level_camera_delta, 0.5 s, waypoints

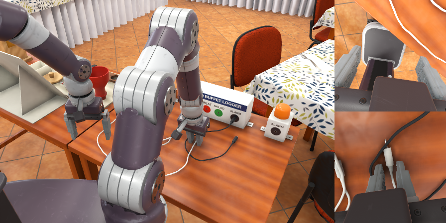R 87 657 725, 13 97 22, 88 0 -48, 22. L -243 550 640, 0 100 0, 100 0 -4, 94. Base. Camera 674, -1 59 81, 100 2 0

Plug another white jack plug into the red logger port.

R508500514500500500500 L500500500 B500500500
